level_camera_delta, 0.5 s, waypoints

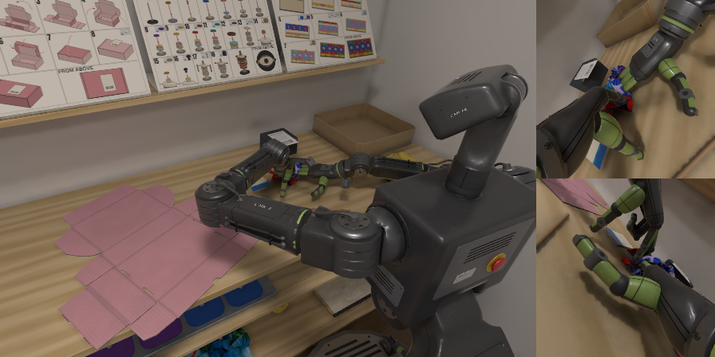R 172 744 1007, -28 95 17, -89 -32 34, 96, tips 120 35 37, 18 141 99, 4 150 106, -18 144 97, -24 37 55. L 83 688 962, 1 100 4, -29 4 -96, 94, tips 15 11 123, 25 -97 127, 6 -100 126, -10 -41 63, -21 -39 59. Base. Camera 1466, 1 57 82, 100 -2 0

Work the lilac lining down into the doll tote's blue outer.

R498503494500498499499i507499503m500500499r500500500l500500500 L498470510500501499502t501502500i497480493m501482495r500501503l500500501 B500500500
